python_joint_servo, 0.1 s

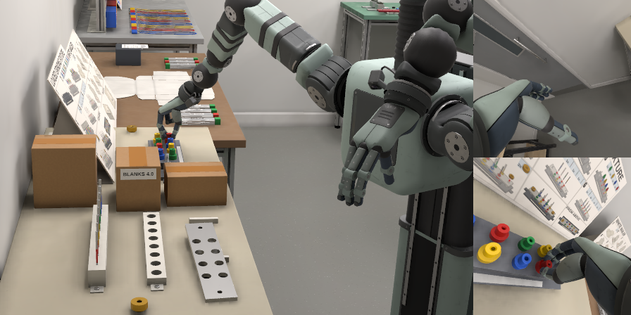R joints 149 49 -76 90 -33 3 -12, 229 -717 53, -1 0 -100, 61 -79 0, 8, tips 13 29 105, 20 51 105, 6 49 105, -8 35 49. L joints 166 55 44 98 80 -13 -43, 470 380 330, 0 0 -100, -97 -23 0, 81, tips 13 10 103, 18 -89 104, 3 -89 105, -11 -90 102. Torso joints 727. Base. Camera 1155 1148 718, -49 -80 -33, -86 51 4
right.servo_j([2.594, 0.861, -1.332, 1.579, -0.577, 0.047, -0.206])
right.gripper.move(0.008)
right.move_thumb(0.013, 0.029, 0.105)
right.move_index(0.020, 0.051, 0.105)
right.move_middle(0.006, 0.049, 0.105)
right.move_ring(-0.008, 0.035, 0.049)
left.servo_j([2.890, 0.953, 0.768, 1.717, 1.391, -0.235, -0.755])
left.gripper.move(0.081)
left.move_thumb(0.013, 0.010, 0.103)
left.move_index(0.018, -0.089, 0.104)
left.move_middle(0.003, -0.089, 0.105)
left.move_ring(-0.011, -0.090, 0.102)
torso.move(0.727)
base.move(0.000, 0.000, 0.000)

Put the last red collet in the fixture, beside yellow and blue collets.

right.servo_j([2.594, 0.862, -1.331, 1.578, -0.577, 0.046, -0.205])
right.gripper.move(0.009)
right.move_thumb(0.013, 0.028, 0.105)
right.move_index(0.020, 0.052, 0.105)
right.move_middle(0.006, 0.050, 0.105)
